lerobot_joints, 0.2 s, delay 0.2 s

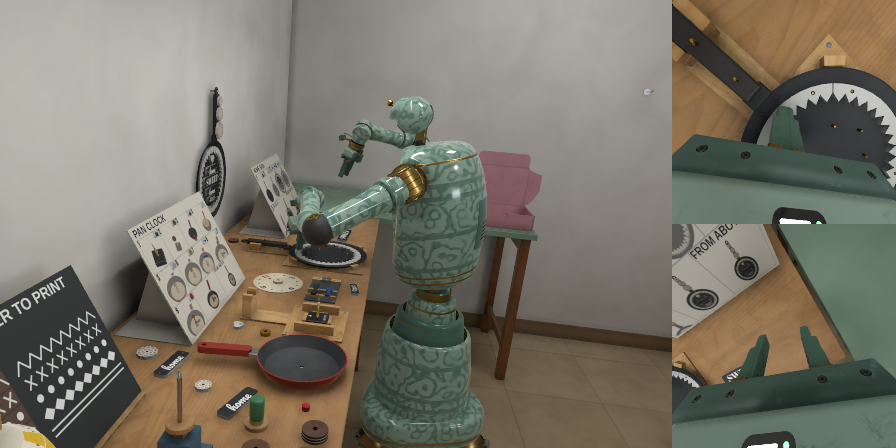R joints 120 72 -92 119 -128 106 19, 501 -346 217, 34 -3 -94, -10 -99 0, 44. L joints 67 51 -68 124 -147 90 -4, 473 156 32, 27 -27 -92, -72 -69 -1, 0. Torso joints 224. Base. Camera -237 1773 631, 32 -91 -28, -93 -36 8
{"right_j1.pos": 120.0, "right_j2.pos": 72.0, "right_j3.pos": -91.6, "right_j4.pos": 118.8, "right_j5.pos": -128.1, "right_j6.pos": 106.4, "right_j7.pos": 18.8, "right_grip.pos": 40, "left_j1.pos": 67.3, "left_j2.pos": 51.5, "left_j3.pos": -68.0, "left_j4.pos": 124.5, "left_j5.pos": -146.9, "left_j6.pos": 89.5, "left_j7.pos": -4.3, "left_grip.pos": 0, "t1.pos": 223.6, "forward.pos": 0.0, "left.pos": 0.0, "turn_left.pos": 0.0}

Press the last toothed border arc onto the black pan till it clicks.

{"right_j1.pos": 120.2, "right_j2.pos": 72.0, "right_j3.pos": -91.5, "right_j4.pos": 118.9, "right_j5.pos": -128.1, "right_j6.pos": 106.7, "right_j7.pos": 18.6, "right_grip.pos": 40, "left_j1.pos": 67.4, "left_j2.pos": 51.6, "left_j3.pos": -68.0, "left_j4.pos": 124.9, "left_j5.pos": -146.7, "left_j6.pos": 89.9, "left_j7.pos": -4.1, "left_grip.pos": 0, "t1.pos": 222.7, "forward.pos": 0.0, "left.pos": 0.0, "turn_left.pos": 0.0}
